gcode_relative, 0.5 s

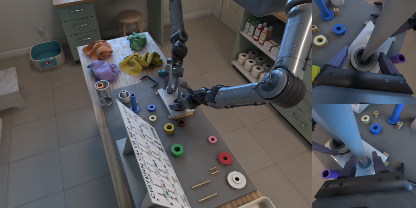R 373 -49 840, 48 55 -68, 76 -65 1, 47. L 372 56 839, 30 -66 -68, -91 -41 0, 87. Base. Camera 741 789 1697, -22 -65 -73, -94 35 -2

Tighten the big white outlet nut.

T1 G91 G1 X-2.1 Y0.6 Z-1.2 A0.0 B0.2 C51.4 S47.2
T2 G91 G1 X1.7 Y1.5 Z0.6 A-0.1 B-0.3 C51.7 S86.7
